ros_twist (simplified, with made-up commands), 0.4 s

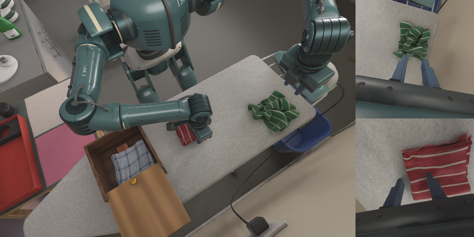R 452 -95 148, -3 0 -100, -100 6 3, 48. L 539 185 330, 0 25 -97, 100 0 -1, 30. Base. Camera 660 -255 813, -40 19 -90, 52 85 -6

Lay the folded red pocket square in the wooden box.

right_twist: {linear: {x: 0.003, y: -0.004, z: -0.020}, angular: {x: 0.00, y: 0.00, z: -0.10}}
right_gripper: {position: 0.048}
left_twist: {linear: {x: 0.000, y: 0.000, z: 0.000}, angular: {x: 0.00, y: 0.00, z: 0.00}}
left_gripper: {position: 0.030}
cmd_vel: {linear: {x: 0.000, y: 0.000}, angular: {z: 0.000}}
